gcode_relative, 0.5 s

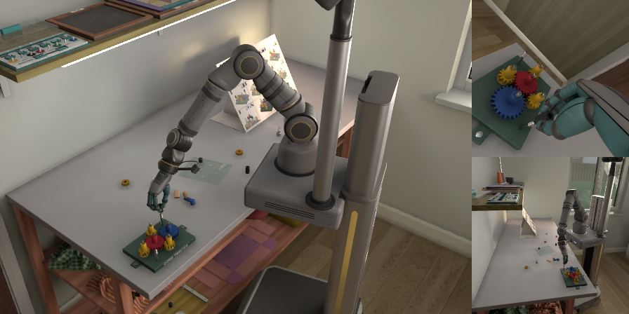R 403 308 93, 0 0 -100, 33 94 0, 9, tips 13 29 104, 20 51 105, 5 51 105. Base. Camera -271 1338 1110, 31 -76 -57, -92 -38 0

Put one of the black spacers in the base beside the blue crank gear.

G91 G1 X0.1 Y-0.3 Z-13.2 A0.6 B-1.5 C0.0 S0.0
